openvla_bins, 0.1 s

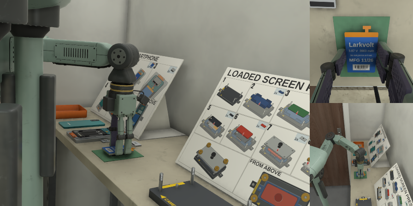R -102 116 943, -8 98 19, 53 21 -83, 51. Base. Camera 333, 8 -98 -19

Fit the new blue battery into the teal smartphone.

126 119 130 131 129 125 99 128 128 128
